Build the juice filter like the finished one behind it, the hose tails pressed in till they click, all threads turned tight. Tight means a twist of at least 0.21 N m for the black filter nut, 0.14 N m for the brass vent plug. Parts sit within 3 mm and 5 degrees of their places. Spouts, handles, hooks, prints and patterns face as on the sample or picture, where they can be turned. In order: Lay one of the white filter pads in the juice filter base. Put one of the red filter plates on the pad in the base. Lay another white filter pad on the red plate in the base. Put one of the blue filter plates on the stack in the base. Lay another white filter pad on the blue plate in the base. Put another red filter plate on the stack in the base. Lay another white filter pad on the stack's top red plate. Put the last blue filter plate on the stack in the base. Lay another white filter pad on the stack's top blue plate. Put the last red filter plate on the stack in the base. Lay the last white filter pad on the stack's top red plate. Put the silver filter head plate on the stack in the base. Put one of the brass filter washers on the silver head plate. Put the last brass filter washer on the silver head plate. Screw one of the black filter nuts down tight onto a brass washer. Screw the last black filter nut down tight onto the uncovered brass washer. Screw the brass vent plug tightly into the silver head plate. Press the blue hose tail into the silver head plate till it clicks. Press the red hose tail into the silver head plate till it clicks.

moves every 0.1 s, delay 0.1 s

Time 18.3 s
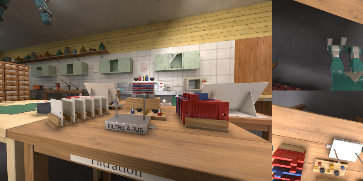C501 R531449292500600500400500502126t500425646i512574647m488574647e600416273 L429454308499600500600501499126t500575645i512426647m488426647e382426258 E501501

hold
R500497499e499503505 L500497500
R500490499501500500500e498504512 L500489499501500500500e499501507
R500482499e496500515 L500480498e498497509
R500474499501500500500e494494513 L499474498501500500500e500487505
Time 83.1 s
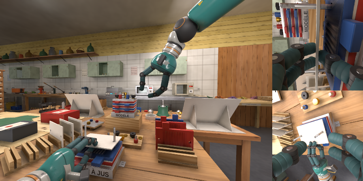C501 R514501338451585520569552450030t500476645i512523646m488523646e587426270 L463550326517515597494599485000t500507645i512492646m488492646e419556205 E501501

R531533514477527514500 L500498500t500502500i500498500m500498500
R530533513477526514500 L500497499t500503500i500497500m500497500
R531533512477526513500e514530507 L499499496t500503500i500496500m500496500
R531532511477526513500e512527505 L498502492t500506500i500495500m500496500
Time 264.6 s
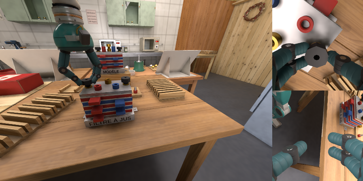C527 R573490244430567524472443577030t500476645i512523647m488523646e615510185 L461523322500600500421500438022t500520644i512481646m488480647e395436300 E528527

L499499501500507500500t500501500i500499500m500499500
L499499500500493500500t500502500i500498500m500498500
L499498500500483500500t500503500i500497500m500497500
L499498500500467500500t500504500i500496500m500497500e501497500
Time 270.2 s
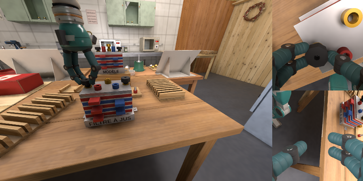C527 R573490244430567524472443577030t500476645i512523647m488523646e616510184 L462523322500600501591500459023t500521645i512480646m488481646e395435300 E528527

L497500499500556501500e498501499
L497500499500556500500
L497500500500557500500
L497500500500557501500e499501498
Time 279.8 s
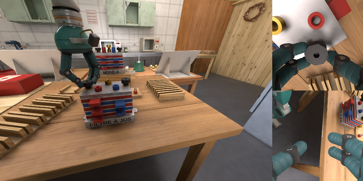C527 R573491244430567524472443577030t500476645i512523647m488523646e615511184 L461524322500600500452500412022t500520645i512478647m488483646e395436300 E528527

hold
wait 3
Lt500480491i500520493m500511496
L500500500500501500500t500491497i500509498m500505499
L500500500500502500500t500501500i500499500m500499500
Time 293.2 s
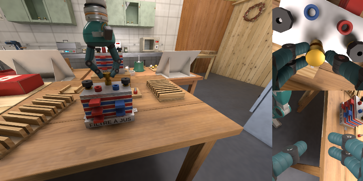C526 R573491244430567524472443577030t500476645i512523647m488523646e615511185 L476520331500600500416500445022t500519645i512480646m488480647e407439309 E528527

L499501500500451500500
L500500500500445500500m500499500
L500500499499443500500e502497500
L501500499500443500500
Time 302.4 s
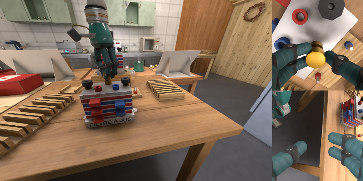C527 R573491244430567524472443577030t500476645i512523647m488523646e615511185 L476521331500600500430500571017t500517644i512484645m488482646e412430307 E528527

L501499499500551501500
L501500499501553500500m500525489
L501500499501554500500e500503501
L500499498500554500500t500473486i500520492m500524490
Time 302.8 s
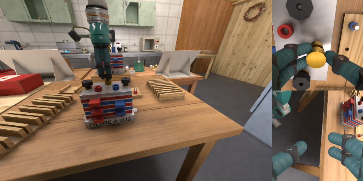C527 R573491244430567524472443577030t500476645i512523647m488523646e615511184 L476521332500600500489500599017t500517644i512484645m488482646e411431308 E528527

L500500498500554500500
L500500498500554500500i500519492m500523490
L500500497501554500500t500473486i500518492e499501500
L499500497500555500500t500474487m500522491
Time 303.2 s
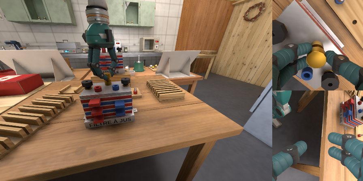C527 R573491244430567524472443577030t500476645i512523647m488523646e615511184 L476521332500600500563500578017t500518644i512484645m488482646e410433308 E528527

L499500497500555501500
L498500497500554500500
L498500497500554500500t500474487i500517493m500521491e496501499
L498500497500554500500
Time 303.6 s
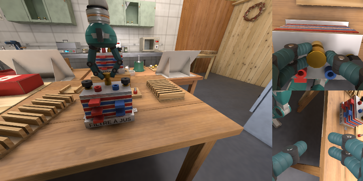C527 R573491244430567524472443577030t500476645i512523647m488523646e615511184 L476521331500600500598500519017t500518644i512484645m488483646e410435309 E528527

L497500497500554501500t500475487
L497500497500554501500t500475488m500520492
L496500498500554500500e497502499
L496500498500554500500e497502499
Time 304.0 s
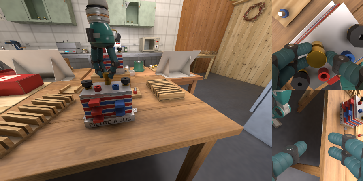C527 R573491244430567524472443577030t500476645i512523647m488523646e615511184 L477521331500600500576501435017t500518644i512484645m488483646e409436309 E528527

L496500498500553501500e497501499
L495500499500553501500e497501499
L495500499500554501500
L495500500500554501500
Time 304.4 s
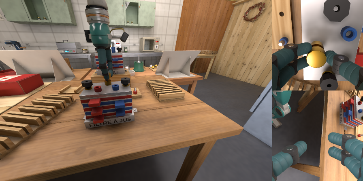C527 R573491244430567524472443577030t500476645i512523647m488523646e614511184 L476521331500600501508501400017t500518644i512484646m488482646e408437309 E528527

L496500501500554501500t500477489i500516494m500520492
L496500501500552500500
L496500501500548500500e498501499
L496500502500540501500t500483492i500512495m500515494e501499500
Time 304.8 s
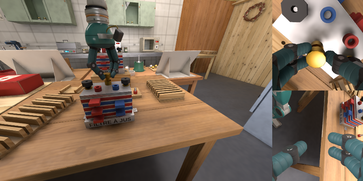C527 R573491244430567524472443577030t500476645i512523647m488523646e615511185 L476521331500600500442500419017t500518644i512484646m488482646e407439309 E528527

L497500502500524501500t500494498i500505498m500505498
L497500501500507501500t500501500i500499500m500499500
L498500501500494500500t500502500i500499500m500499500
L498500501500483500500t500504500i500498500m500498500
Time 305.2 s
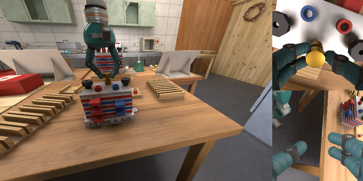C526 R573491244430567524472443577030t500476645i512523647m488523646e615511185 L476521331500600500411500454020t500518645i512482646m488480647e407438309 E528527

L498500501500467500500i500498500m500498500
L499500500500453501500
L500500500500446500500e503497500
L500500500500445500500i500501499
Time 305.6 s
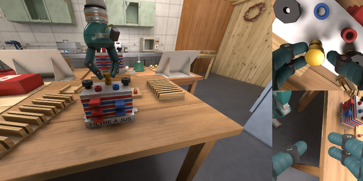C527 R573491244430567524472443577030t500476645i512523647m488523646e615511185 L475521331500600500439500421027t500522645i512478646m488478647e407438309 E528527

L500500500500445500500
L500500499499445500500e503497500
L501500499500446500500
L502499500500446500500
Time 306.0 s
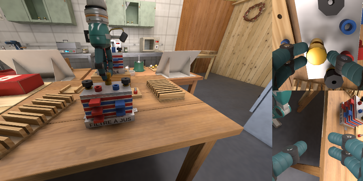C527 R573491244430567524472443577030t500476645i512523647m488523646e615511185 L475521331499600500515500401027t500522645i512479646m488477647e408437309 E528527

L501501500500445500500t500501500i500499500e502497500
L500500500500445500500i500499501
L501500500500446500500e501495499
L500500501500446500500
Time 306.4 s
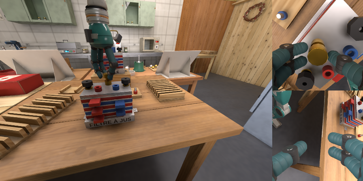C527 R573491244430567524472443577030t500476645i512523647m488523646e615511185 L476521331499600500582500442028t500523645i512478646m488477647e409436309 E528527

L501500501500445500500
L500499501500446500500t500501501e502495499
L500500501500446500500
L500500500500446500500
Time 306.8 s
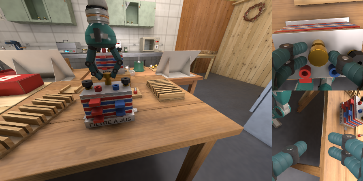C527 R573491244430567524472443577030t500476645i512523647m488523646e615511185 L476521331499600500598501518029t500524645i512478647m488477647e410434309 E528527

L500500500500446500500e501496499
L500499501500446500500i500499500m500499500
L500500501500446500500
L500500500500446500500e503495499
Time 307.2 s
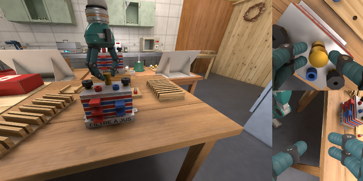C527 R573491244430567524472443577030t500476645i512523647m488523646e615511185 L476521331500600500556500583030t500524646i512478647m488477647e410433308 E528527

L500500500500446500500
L500500500500446500500t500495500i500504500m500505500
L499501500499454500500i500505500e501496499
L499500500500465500500t500494500i500505500m500506500
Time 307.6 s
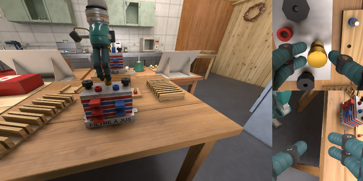C527 R573491244430567524472443577030t500476645i512523647m488523646e615511185 L476522331500600500479500598029t500523646i512477647m488477647e411431308 E528527

L500500500500480500500t500499500i500505500m500505500
L500499500500493500500t500493498i500504499m500506498
Lt500479490i500514494m500516493
Lt500469483i500522490m500524489
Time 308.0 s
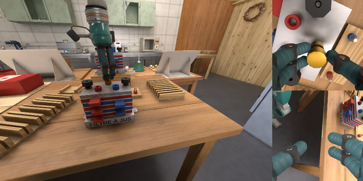C527 R573491244430567524472443577030t500476645i512523647m488523646e615511185 L476521331500600500449500586022t500520646i512482647m488481647e412430308 E528527

L500500500500502500500t500472485i500519491m500522490
L500499500500512500500t500479490i500514494m500518493
L500499500500524500500t500482492i500512496m500516494
L501499499500537500500t500481491i500512495
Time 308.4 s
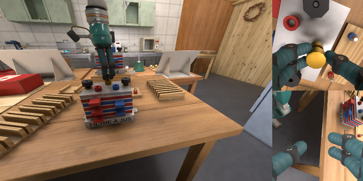C527 R573491244430567524472443577030t500476645i512523647m488523646e615511185 L476521332500600500451500587017t500518645i512484645m488482646e412430308 E528527

L501499499500545500500m500517493e499501500
L501499499500549500500t500478490i500514495m500518493
L501499499501549500500t500475487i500516493m500521491
L500499498500550500500t500472486i500519492m500523490
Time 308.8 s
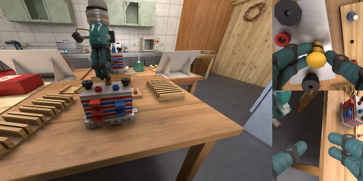C527 R573491244430567524472443577030t500476645i512523647m488523646e615511184 L476522332500600500514500599018t500518645i512484646m488482646e411432308 E528527

L500499498500550500500t500471484i500520491m500524489e498501500
L500499497500549500500
L500499497500549500500i500519492
L499499497500550500500
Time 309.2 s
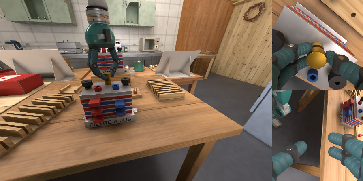C527 R573491244430567524472443577030t500476645i512523647m488523646e615511184 L476521332500600500576500565017t500518645i512485645m488483646e411433308 E528527

L499499497500550500500e498500499
L498499497500549500500
L498499497500548500500
L497499497500546501500
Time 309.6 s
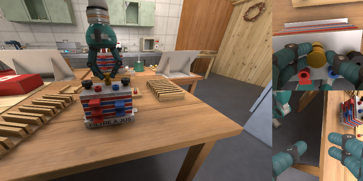C527 R573491244430567524472443577030t500476645i512523647m488523646e615511184 L476522331500600500600500498017t500518645i512485645m488483646e410435309 E528527

L497499497500542501500
L497499497500535500500
L496499497500531500500e496499498
L496499498500529500500e500499499
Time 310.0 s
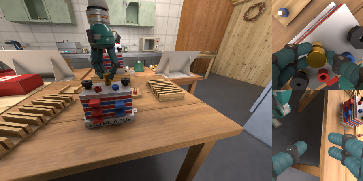C527 R573491244430567524472443577030t500476645i512523647m488523646e614511184 L477522331500600500581500441017t500518645i512485645m488483646e409437309 E528527

L496499498500528501500e498500499
L496499498500528501500e498500499
L496499498499527501500
L496499499499521501500
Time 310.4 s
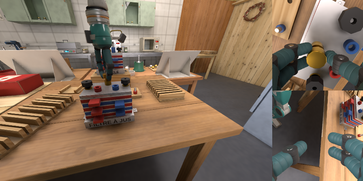C527 R573491244430567524472443577030t500476645i512523647m488523646e614511184 L477522331500600501554501416017t500518645i512484646m488483646e409436309 E528527

L495499499500514500500
L499500499500498500500
L500500500
Lt500472485i500520491m500523490
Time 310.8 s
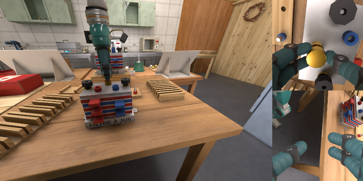C527 R573491244430567524472443577030t500476645i512523647m488523646e614511184 L476522331500600501531500405017t500518645i512484646m488483646e409437309 E528527

hold
hold
L499500500500501500500t500477489i500516493m500519492
Lt500491497i500506498m500508498
L499499500500502500500t500501500i500499500m500499500
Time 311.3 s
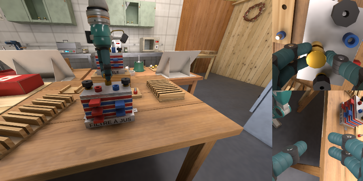C527 R573491244430567524472443577030t500476645i512523647m488523646e615511184 L477522331500600500536500407017t500518645i512484646m488482646e409437309 E528527

Lt500502500i500498500m500498500
L500498500t500503500i500497500m500497500
L500495500i500497500m500497500
L500491500t500502500
